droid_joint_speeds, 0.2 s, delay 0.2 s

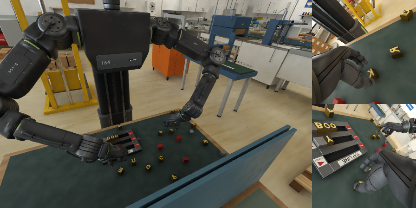R joints 39 47 -81 103 85 -50 -67, 329 -102 915, 0 0 -100, -33 95 0, 37, tips 13 14 104, 20 64 106, 5 64 106, -9 34 55, -18 33 50. L joints 51 60 -104 107 95 -60 -112, 237 235 903, 0 -1 -100, 87 50 -1, 38, tips 13 -14 105, 20 -65 106, 5 -64 105, -8 -34 55, -18 -33 50. Torso joints 923. Base. Camera 751 -171 1474, -73 42 -54, 46 88 5

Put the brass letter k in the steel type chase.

[0.07, -0.16, 0.00, -0.27, 0.11, -0.25, -0.45, 0.54, 0.000, 0.000, 0.000, 0.000, 0.000, 0.000, 0.000, 0.000, 0.000, 0.000, 0.000, 0.000, 0.000, 0.000, 0.000, 0.00, 0.00, 0.00, 0.00, 0.00, 0.00, 0.00, 0.54, 0.000, 0.000, 0.000, 0.000, 0.000, 0.000, 0.000, 0.000, 0.000, 0.000, 0.000, 0.000, 0.000, 0.000, 0.000, 0.000, 0.000, 0.000, 0.00]
